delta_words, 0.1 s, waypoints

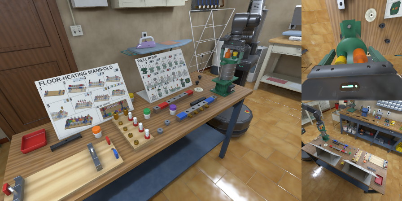R 503 286 932, 0 100 0, -58 0 82, 107. Base. Camera 1297, -2 52 85, 100 4 0

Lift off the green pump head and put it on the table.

R right 0 tipaway 0 close 40
